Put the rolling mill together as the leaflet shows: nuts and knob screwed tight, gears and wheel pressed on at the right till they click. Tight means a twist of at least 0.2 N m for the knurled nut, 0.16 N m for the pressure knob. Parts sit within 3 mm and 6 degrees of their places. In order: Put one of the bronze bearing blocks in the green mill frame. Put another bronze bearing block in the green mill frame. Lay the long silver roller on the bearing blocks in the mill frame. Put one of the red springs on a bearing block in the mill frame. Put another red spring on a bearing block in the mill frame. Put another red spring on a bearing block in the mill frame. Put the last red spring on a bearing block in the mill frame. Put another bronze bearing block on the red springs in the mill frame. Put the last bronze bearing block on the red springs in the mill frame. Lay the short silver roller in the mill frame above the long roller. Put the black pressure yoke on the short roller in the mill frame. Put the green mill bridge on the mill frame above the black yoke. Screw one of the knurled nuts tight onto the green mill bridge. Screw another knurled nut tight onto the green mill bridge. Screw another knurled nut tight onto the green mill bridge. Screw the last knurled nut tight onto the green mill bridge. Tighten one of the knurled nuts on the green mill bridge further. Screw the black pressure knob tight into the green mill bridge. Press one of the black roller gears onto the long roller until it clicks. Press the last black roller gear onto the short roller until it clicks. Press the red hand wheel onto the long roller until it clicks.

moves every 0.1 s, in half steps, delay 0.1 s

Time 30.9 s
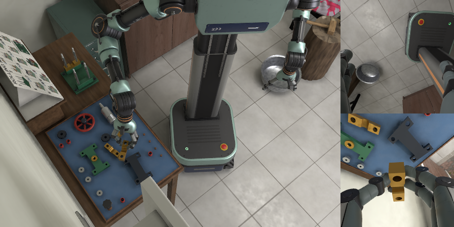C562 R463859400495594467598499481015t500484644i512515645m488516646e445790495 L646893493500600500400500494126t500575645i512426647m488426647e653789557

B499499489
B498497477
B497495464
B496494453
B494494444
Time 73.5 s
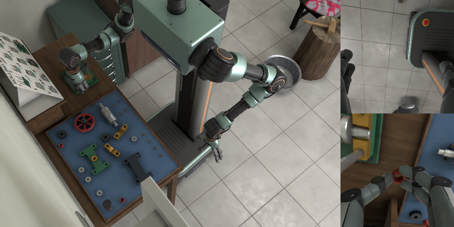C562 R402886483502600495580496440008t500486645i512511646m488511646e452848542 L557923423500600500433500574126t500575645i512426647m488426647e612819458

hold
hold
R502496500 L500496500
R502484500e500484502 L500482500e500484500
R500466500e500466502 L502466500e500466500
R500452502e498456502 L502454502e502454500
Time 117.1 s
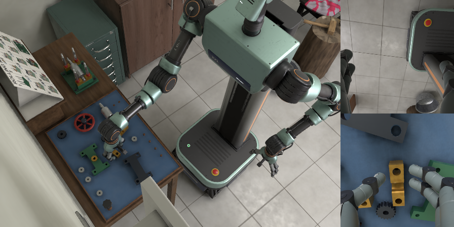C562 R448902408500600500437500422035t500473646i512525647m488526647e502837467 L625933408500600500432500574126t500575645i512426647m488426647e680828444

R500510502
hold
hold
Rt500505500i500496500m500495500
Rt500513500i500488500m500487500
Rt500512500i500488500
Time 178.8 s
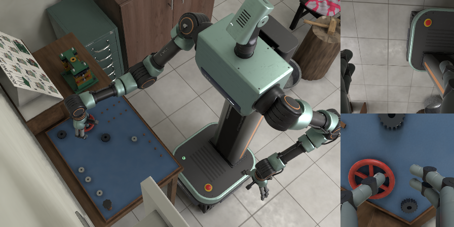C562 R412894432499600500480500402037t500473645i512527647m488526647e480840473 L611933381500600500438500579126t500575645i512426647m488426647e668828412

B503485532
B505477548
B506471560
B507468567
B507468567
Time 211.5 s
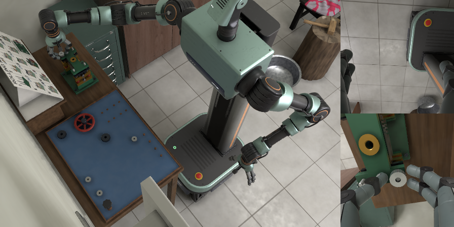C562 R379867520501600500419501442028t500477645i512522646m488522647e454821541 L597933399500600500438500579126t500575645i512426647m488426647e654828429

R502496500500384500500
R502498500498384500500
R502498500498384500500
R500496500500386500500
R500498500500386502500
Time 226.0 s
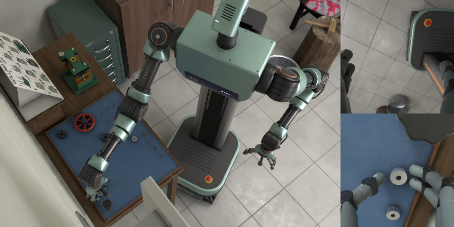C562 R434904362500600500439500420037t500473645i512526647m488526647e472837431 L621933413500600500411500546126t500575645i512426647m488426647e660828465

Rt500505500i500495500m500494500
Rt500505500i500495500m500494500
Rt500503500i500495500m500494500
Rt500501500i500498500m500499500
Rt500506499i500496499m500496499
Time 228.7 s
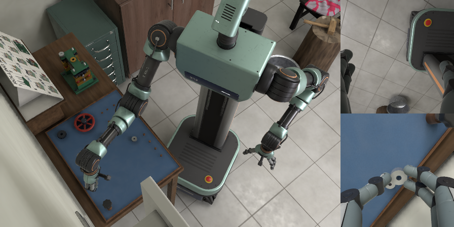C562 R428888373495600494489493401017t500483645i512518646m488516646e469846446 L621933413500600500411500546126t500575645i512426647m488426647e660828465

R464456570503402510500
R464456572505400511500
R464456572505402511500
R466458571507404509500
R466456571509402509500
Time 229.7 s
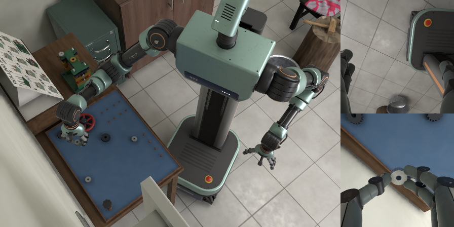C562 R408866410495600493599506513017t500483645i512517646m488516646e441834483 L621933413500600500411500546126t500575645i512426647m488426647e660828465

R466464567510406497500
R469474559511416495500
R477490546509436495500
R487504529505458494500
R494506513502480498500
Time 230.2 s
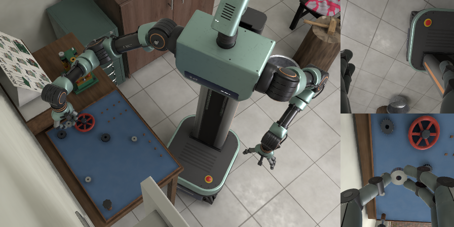C562 R401860424501600499568500573017t500483645i512517646m488516646e435824493 L621933413500600500411500546126t500575645i512426647m488426647e660828465

hold
R502498500
R502498500500500500500
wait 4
R504498500
hold
hold
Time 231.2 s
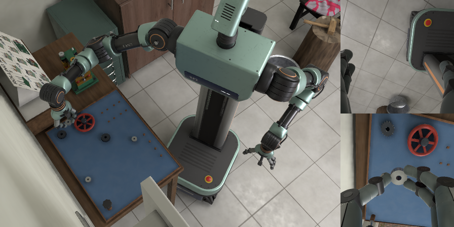C562 R400861426502600500561499579017t500483645i512517646m488516646e434823494 L621933413500600500411500546126t500575645i512426647m488426647e660828465

hold
B499500496
Rt500508497i500495499m500495499 B497501485
R502496500 B493501470
B489502454
R504496504 B486502442
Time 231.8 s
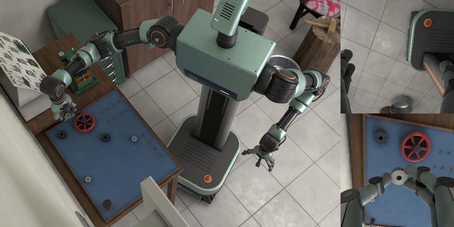C562 R399861437502600500566499575017t500483645i512518646m488517647e436823500 L618933411500600500414500551126t500575645i512426647m488426647e660828462

B485503434
Rt500507498m500494498 B484503430
Rt500506498 B484504429
B486503435
Ri500495499m500495498 B487503442
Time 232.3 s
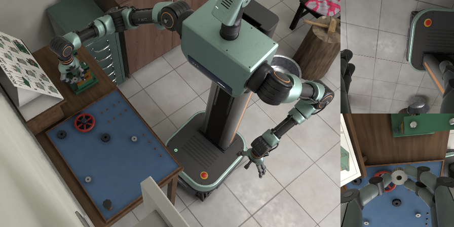C562 R402861485502600499582499557017t500483645i512518646m488517647e453823535 L608933406500600500429500571126t500575645i512426647m488426647e661828445

B490502456
Rt500505498 B493501471
B497500486
hold
Ri500496499m500496499
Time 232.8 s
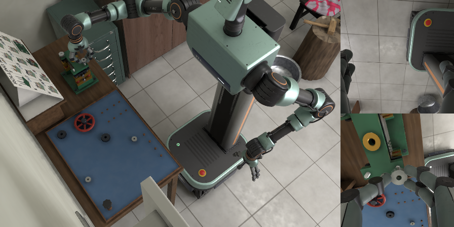C562 R407861507502600499588499547017t500483645i512518647m488517646e467823555 L603933404500600500438500579126t500575645i512426647m488426647e660828434

hold
hold
hold
R504498502502500498500
R504498504504500496500
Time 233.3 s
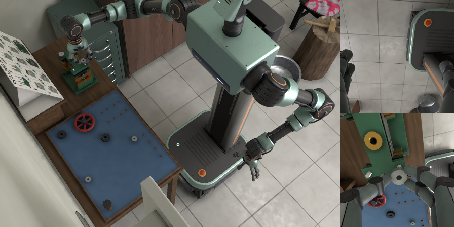C562 R407861507502600500588498547017t500483645i512518647m488517647e466824554 L603933404500600500438500579126t500575645i512426647m488426647e660828435

R504504502
R502512500502504500500
R502514500500516500500
R502510502500534500500
R502506502500560500500
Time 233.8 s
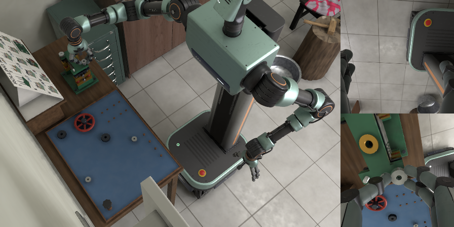C562 R407863507504600501592496539017t500483645i512518647m488517647e467825553 L603933404500600500438500579126t500575645i512426647m488426647e660828435

R502506502500582500500
R502504502500600500500
R502504502500608500500
R502502502500612500500
R504498502500616500500
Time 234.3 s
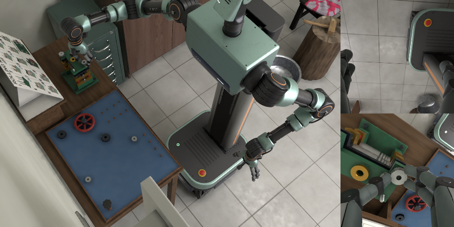C562 R407865508503600498585496448017t500483645i512518647m488517647e468823556 L603933404500600500438500579126t500575645i512426647m488426647e660828435

R504498502500612500500
R504498502500612498500
R504498502500610498500
R504500500502612500500
R506498501502608500500
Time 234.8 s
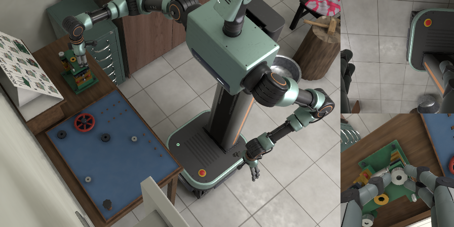C562 R407865508501600497509496400017t500483645i512518647m488517647e468821558 L603933404500600500438500579126t500575645i512426647m488426647e660828435

R506498501500610500500
R504498500500610500500
R504498500500614500500
R504500498500614500500
R504498498500616500500
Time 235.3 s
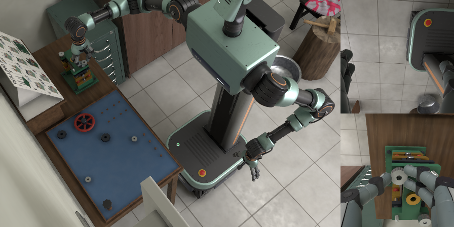C562 R408865508497600498414497450017t500483645i512518647m488517647e469821560 L603933404500600500438500579126t500575645i512426647m488426647e660828435

R504498498500614500500
R502500498500616500500
R502498498502616500500
R502498498502620500500
R502498498500620500500t500504499i500495498
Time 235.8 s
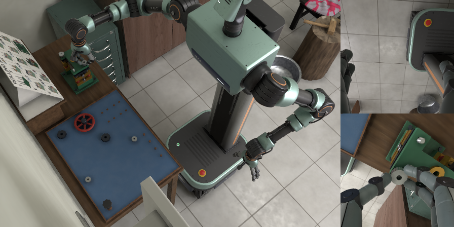C562 R408865507498600502414497551017t500483645i512518647m488517647e469824557 L603933404500600500438500579126t500575645i512426647m488426647e660828435

R502498498500622500500
R500498498500620500500
R500498498500624500500
R500498500500622500500
R500498500500622500500
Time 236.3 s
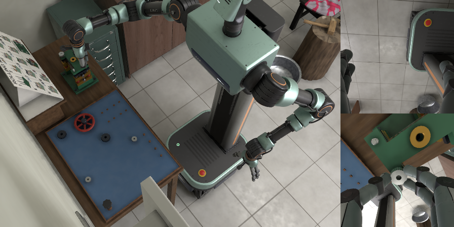C562 R408866507501600503497497600017t500483645i512517646m488517647e468826553 L603933404500600500438500579126t500575645i512426647m488426647e660828435

R500498500502614500500
R502498500502572500500
R502498500500528500500
hold
hold
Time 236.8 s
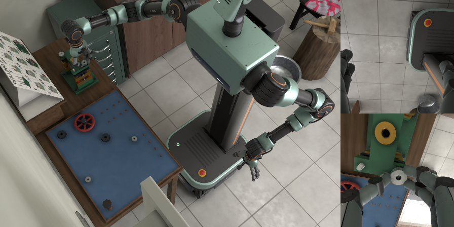C562 R407866507503600502559497581017t500483645i512517646m488516647e467826552 L603933404500600500438500579126t500575645i512426647m488426647e660828435

Rt500504499i500498499m500498499
Rt500501500i500499500m500499500
Rt500499500i500501500m500501500
Rt500498500i500502500m500502500
Rt500497500i500503500m500504500
Rt500496500i500504500m500504500
Ri500503500
Rm500503500
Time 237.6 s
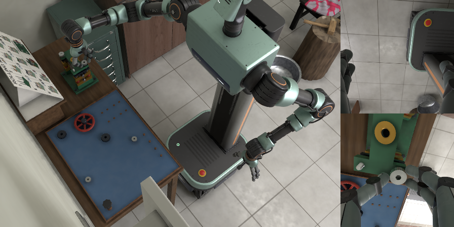C562 R408866507503600502558497581025t500478645i512521646m488520647e467826552 L603933404500600500438500579126t500575645i512426647m488426647e660828435

R502498500500492500500t500499500
R504498500498454502500t500499500m500501500
R504498502494412503500
R504498502494390503500
R502496500498388502500
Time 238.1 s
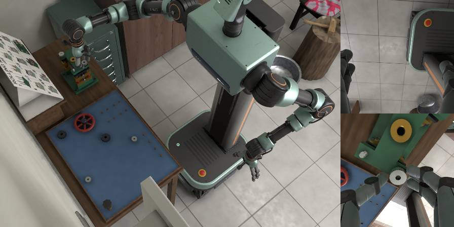C562 R408866507501600500509500600029t500477646i512522646m488522647e468824556 L603933404500600500438500579126t500575645i512426647m488426647e660828435

R502496500500386500500
R502498500500386500500
R502498500500386500500
R504498500500386500500
R504498500498388500500
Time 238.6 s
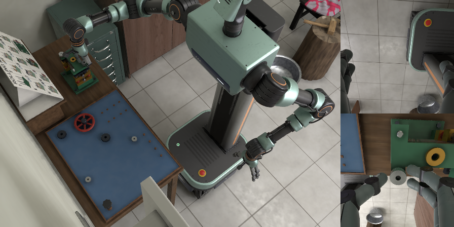C562 R408865507500600500419500558029t500476646i512522646m488522647e468824556 L603933404500600500438500579126t500575645i512426647m488426647e660828435

R502498502498386500500
R502498502500388500500
R502498502500386500500
R502498500500386500500
R502498500500388500500
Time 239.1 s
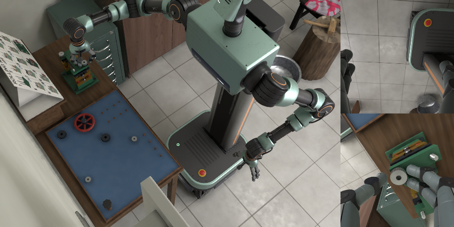C562 R408865508500600500405500468029t500476646i512522646m488522647e468823557 L603933404500600500438500579126t500575645i512426647m488426647e660828435

R500498500500388500500
R500498500500384500500
R500498500500388500500
R502498500500386500500
R500498500500386500500
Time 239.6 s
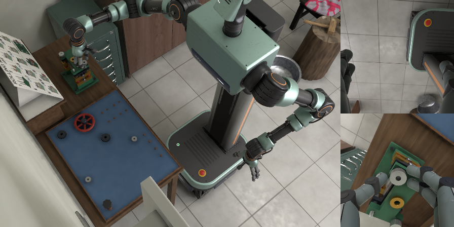C562 R408866508500600500490500400029t500476646i512522646m488522647e468824556 L603933404500600500438500579126t500575645i512426647m488426647e660828435

R500498500498388500500
R500498500498388500500
R500498500500386500500
R502498498500388500500
R502498498500386502500
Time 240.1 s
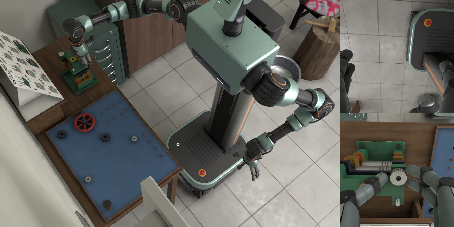C562 R408866508501600500580499441029t500476646i512522646m488522647e468824556 L603933404500600500438500579126t500575645i512426647m488426647e660828435

R502498498500386502500
R502498498500386500500t500504500i500496500m500495500
R502498498500388500500t500505500i500495500
R500498498500394500500t500505500m500495500
R500498500500434500500t500503499i500498499m500498499
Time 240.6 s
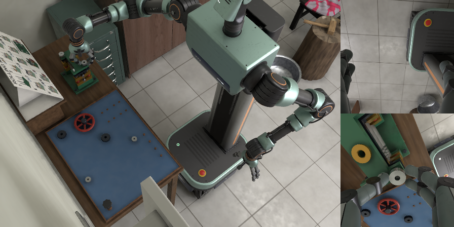C562 R407866508500600500593500538021t500480646i512518646m488518647e468824555 L603933404500600500438500579126t500575645i512426647m488426647e660828435

R502498500500474500500t500507497i500496498m500495498
Rt500509496i500494497m500493497
Rt500510496i500493498m500492498
Rt500512495i500492497m500491497
Rt500513495i500491497m500490497
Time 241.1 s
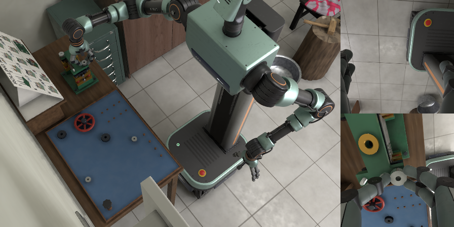C562 R407866507501600500588499548017t500482645i512517645m488516646e468824555 L603933404500600500438500579126t500575645i512426647m488426647e660828435

R504496500t500514495
R504494500t500513495
Ri500492498
Rm500491497
hold
Rt500511496i500493498m500492497
R504496500500524500500i500494498m500493497
R504496502500570500500t500510497m500493498
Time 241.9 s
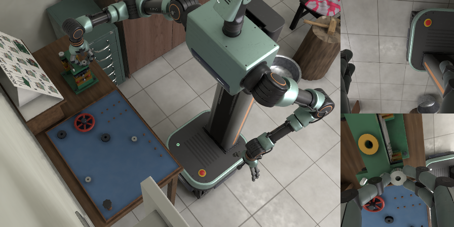C562 R407866508501600500589499546017t500482645i512516646m488516646e468824555 L603933404500600500438500579126t500575645i512426647m488426647e660828435

R504496502500604500500m500494498
R504496502500612500500i500495498
R504496502500616500500t500509496m500495498
R504496502502618500500t500508497i500496499
R504496502502616500500t500507497
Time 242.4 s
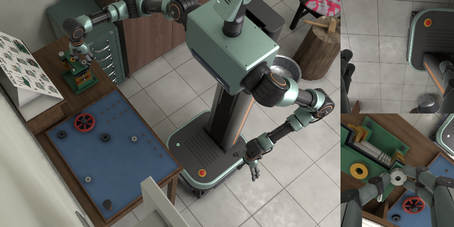C562 R407866508501600500593499464017t500482645i512516646m488516646e468823556 L603933404500600500438500579126t500575645i512426647m488426647e660828435

R504496502500616500500
R506496501500616500500
R504496500500614500500
R504496500500614500500m500493498
R504496500500614500500
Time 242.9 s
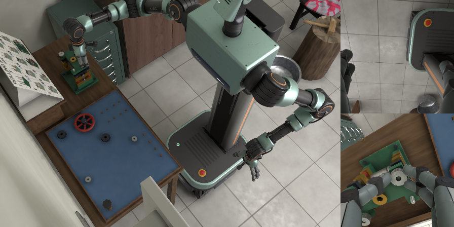C562 R408866508501600500514500401017t500483645i512516646m488517646e468823557 L603933404500600500438500579126t500575645i512426647m488426647e660828435

R504496500502614500500
R504496500502614500500
R504498500500616500500
R504498500500618500500
R504496500500616500500
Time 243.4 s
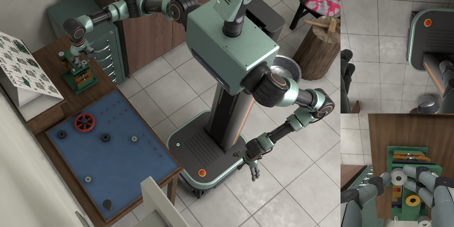C562 R408866508501600500420500440017t500483645i512516646m488517646e468823557 L603933404500600500438500579126t500575645i512426647m488426647e660828435

R502496500500616500500
R502498500500614500500
R502498500502616500500
R502496500502616500500
R502496500500614500500
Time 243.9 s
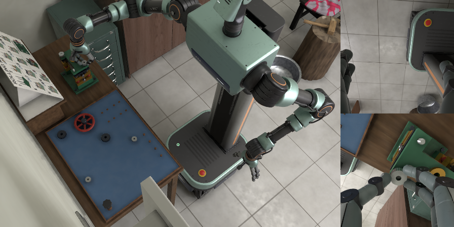C562 R408866507500600500409500540017t500483645i512516646m488517646e468824556 L603933404500600500438500579126t500575645i512426647m488426647e660828435

R502498502500618500500
R502498502500616500500t500504499i500497499m500497499
R502496500500618500500t500501500i500501500m500501500
R504496500500582500500t500499500i500502500m500502500
R504498500500494500500t500498499i500503500m500503500
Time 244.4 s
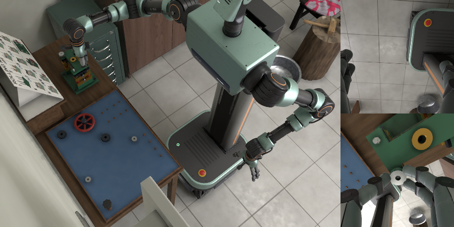C562 R408866507500600500491500600018t500481645i512516646m488516646e468824556 L603933404500600500438500579126t500575645i512426647m488426647e660828435

R504498502500418500500t500497499i500504500m500504500
R504498500500390500500
R502498500500386500500
R502498500500384500500i500502500m500502500
R502498500500386500500t500499501
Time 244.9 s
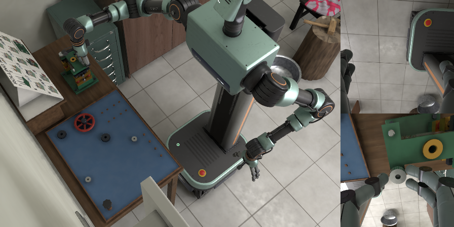C562 R408866508501600500437500578025t500478644i512521646m488521646e468824556 L603933404500600500438500579126t500575645i512426647m488426647e660828435

R502498500500384500500
R502498502498384500500t500499501
R502498502498386500500
R502498502500384500500t500499500
R502498500500384500500
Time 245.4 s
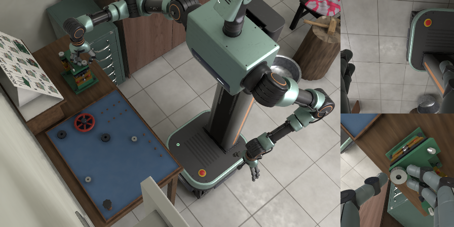C562 R408866508501600500404501473028t500477645i512522646m488522646e468823557 L603933404500600500438500579126t500575645i512426647m488426647e660828435

R502498500500386500500
R500498500500384500500
R500498500500386500500
R500498500498384500500
R500498500498382500500
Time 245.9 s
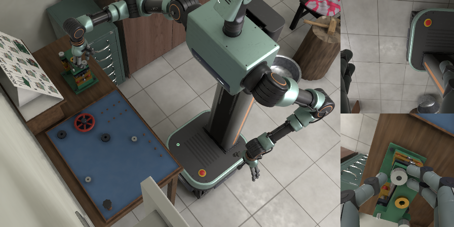C562 R408866508501600500476500403029t500476645i512522646m488522646e468823557 L603933404500600500438500579126t500575645i512426647m488426647e660828435

R500498500500382500500
R502498500500386502500
R502496498500386500500
R500496498500386500500
R500498498500384500500
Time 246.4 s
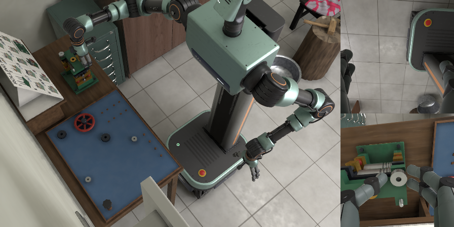C562 R408866508501600500573500432029t500476645i512522646m488522646e468824556 L603933404500600500438500579126t500575645i512426647m488426647e660828435

R502498498500384500500
R502498498500386500500t500504500i500496500m500496500
R502498498498384500500
R502498498498394500500t500504500i500496500m500496500
R502498500500436502500t500501500i500499500m500501500
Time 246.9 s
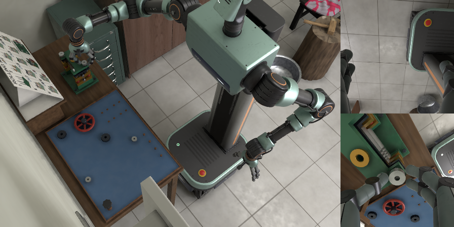C562 R408866508501600500595499531023t500479645i512519646m488519646e468824556 L603933404500600500438500579126t500575645i512426647m488426647e660828435

R502498500500478502500t500506498i500497499m500497499
R502498500t500512495i500492497m500492497
R502498500500500500500t500517493i500488496m500487496
hold
R504496500500510500500t500516494i500490497
